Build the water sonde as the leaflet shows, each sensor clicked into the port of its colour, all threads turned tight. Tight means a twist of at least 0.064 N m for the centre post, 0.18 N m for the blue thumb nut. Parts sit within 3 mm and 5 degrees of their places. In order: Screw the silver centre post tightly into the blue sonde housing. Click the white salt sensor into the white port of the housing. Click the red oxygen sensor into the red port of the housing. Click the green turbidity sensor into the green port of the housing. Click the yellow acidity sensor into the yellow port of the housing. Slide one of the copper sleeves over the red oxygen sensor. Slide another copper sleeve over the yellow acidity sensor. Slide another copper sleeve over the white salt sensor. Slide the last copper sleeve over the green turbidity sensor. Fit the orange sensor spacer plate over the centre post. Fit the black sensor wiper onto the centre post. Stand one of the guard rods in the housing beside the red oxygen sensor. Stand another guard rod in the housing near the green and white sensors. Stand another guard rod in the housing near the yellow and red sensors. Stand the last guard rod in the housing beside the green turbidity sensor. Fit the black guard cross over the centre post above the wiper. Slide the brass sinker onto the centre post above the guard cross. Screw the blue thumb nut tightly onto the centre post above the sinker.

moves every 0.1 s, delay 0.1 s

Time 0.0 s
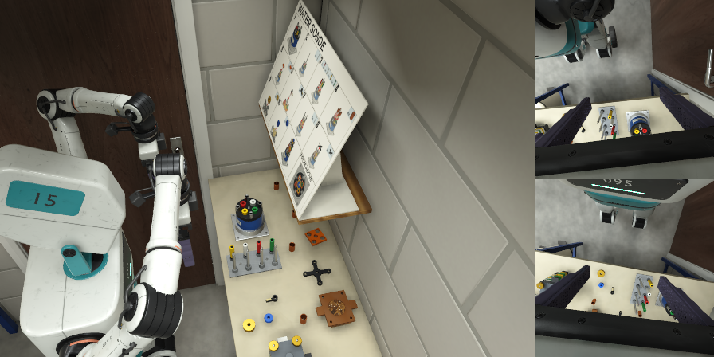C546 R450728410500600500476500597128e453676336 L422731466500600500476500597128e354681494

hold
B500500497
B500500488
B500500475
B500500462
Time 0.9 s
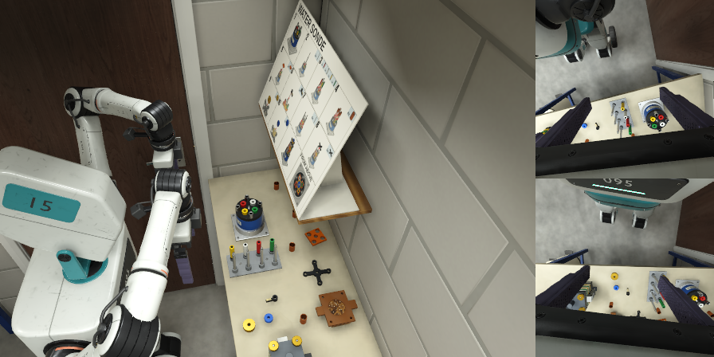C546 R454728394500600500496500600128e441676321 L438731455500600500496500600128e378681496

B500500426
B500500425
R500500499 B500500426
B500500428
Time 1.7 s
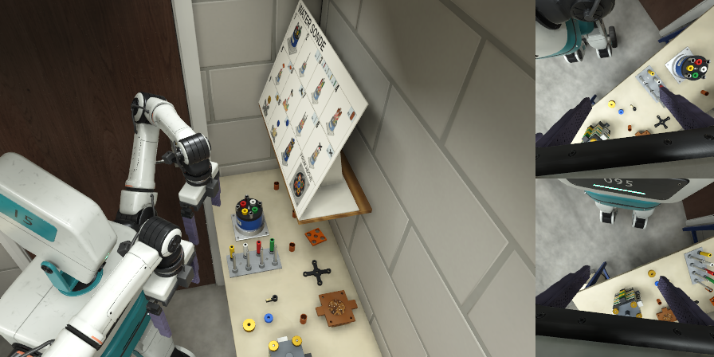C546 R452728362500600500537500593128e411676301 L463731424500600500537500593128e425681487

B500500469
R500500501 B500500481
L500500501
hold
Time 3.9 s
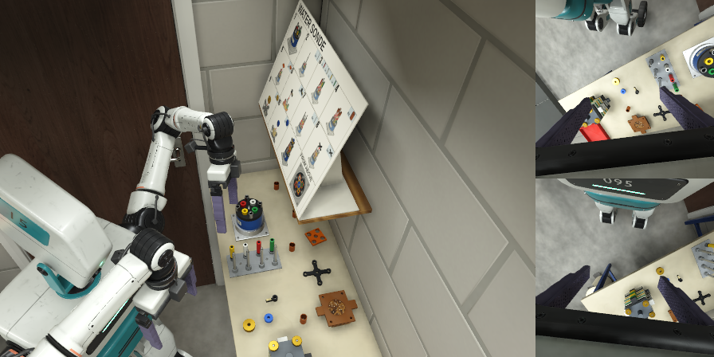C546 R451728358500600500543500590128e406676299 L477732434505595468513531594128e429706502

L515512508491494503500e509532511
L515513503491495503500e514533508
L516515499492496504500e519531504
L517515495493497504500e522530501
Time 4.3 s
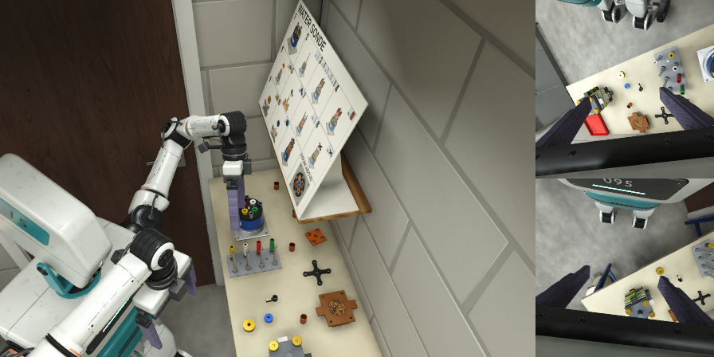C546 R451728358500600500543500590128e406676299 L484738436503589454503545589128e435721505

L517515490494499504500e526527497
L516514485496500504500e529524494
L516513481498501503500e532520491
L515511477499502502500e532514488
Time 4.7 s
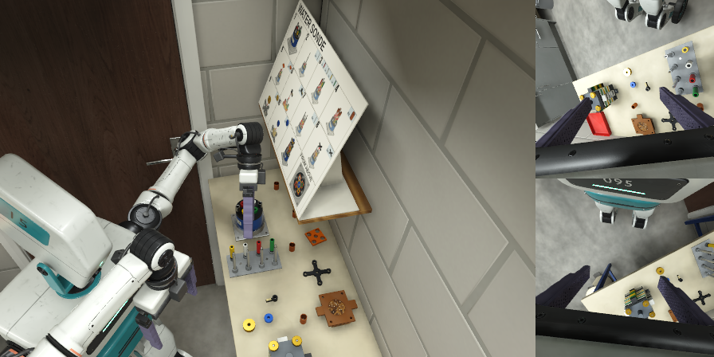C546 R451728358500600500543500590128e406676299 L492744430498586448500552586128e447732503

L514509475501502502500e532511484
Re500499501 L514508474503503501500e533504482
L513506473505503500500e530497479
L512503471507502500500e530489477
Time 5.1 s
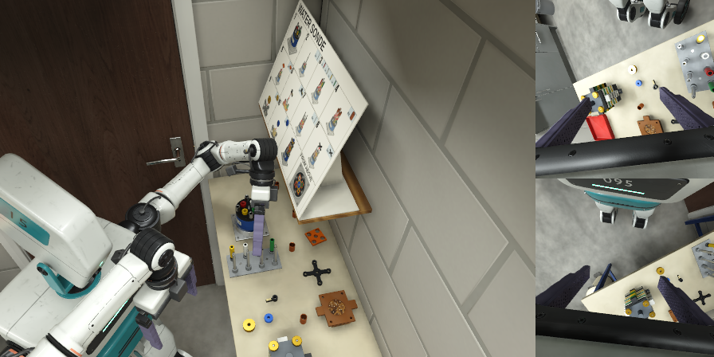C546 R451728358500600500543500590128e405676300 L498748418494587452503548587128e461734495

L510503472508500500500e526485478
L507504475509498500500e522484479
L505505477510497501500e519481479
L505505480510495502500e515479480
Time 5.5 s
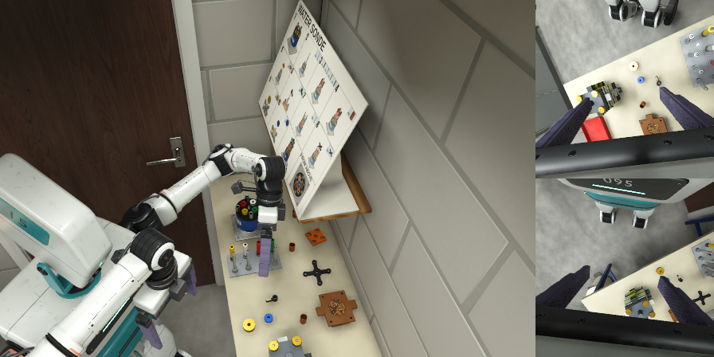C546 R451728358500600500543500590128e405675300 L501749407493593465500535594128e472726485

L504505484510493502500e512477480
L503506488510492502500e509478482
L504506491510492501500e506479484
L504505493509492500500e504480485
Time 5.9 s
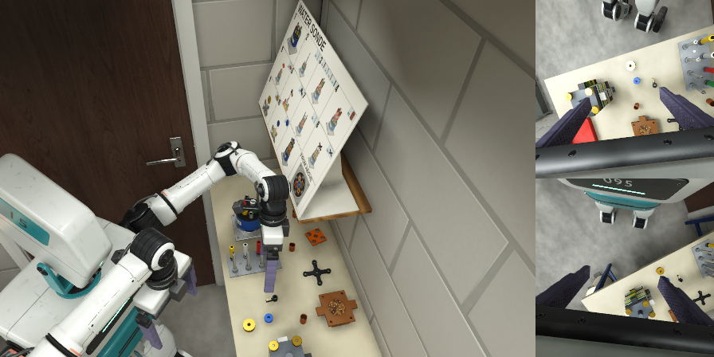C546 R451728358500600500543500590128e405676300 L503752401494598480489519597128e476716476

L504503496509491499500e502481487
L504503498508491499500e501482488
L504502500507492499500e500484490
L505501501506493498500e499486491
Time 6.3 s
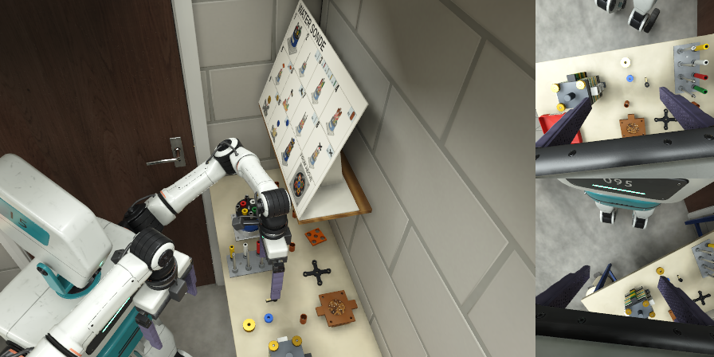C546 R451728358500600500543500590128e405675300 L505753400497600492476507597128e477708471

L505501501506494498500e498487492
L504500502505495499500e498489494
L502500502503496499500e498492496
L502500501502497499500
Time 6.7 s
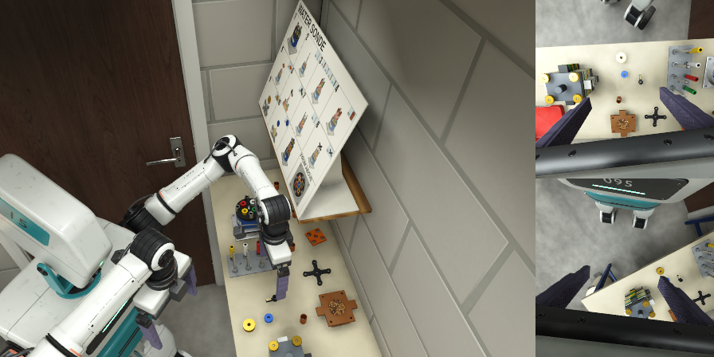C546 R451728358500600500543500590128e405676300 L506754400499600499468501595128e476703468

hold
hold
L500500501
hold
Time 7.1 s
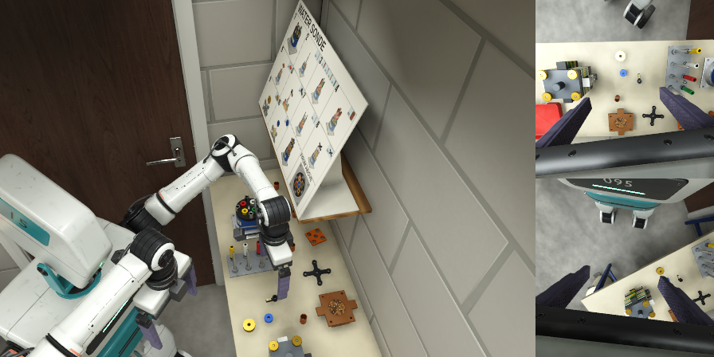C546 R451728358500600500543500590128e405676300 L507753401500600500467500594128e476703467

hold
B500500501
B500500507
B500500519
B500500531
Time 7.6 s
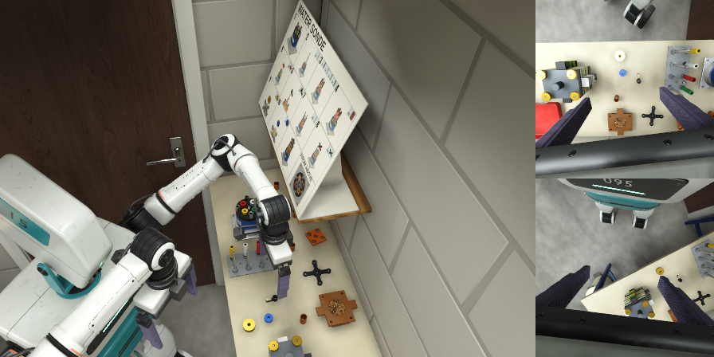C546 R451728359500600500542500591128e408676300 L506753403500600500465500594128e474703470

B500500542
R500500501 L500500501 B500500552
B500500561
R500500501 L499500501 B500500568
